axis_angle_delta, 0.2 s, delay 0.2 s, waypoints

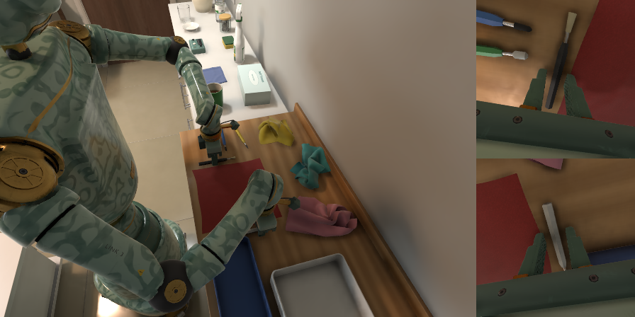R 497 -208 20, -1 0 -100, 5 -100 0, 29. L 402 84 20, -1 1 -100, 2 -100 -1, 26. Base. Camera 371 -551 767, 12 63 -77, 98 -20 -1

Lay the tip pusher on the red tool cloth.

right position: 0.0 0.0 0.0; rotation: 0.40 -0.88 -0.24 0.2
left position: -0.1 0.0 -0.3; rotation: -0.48 -0.85 -0.20 0.1
base: 0.0 0.0 0.0
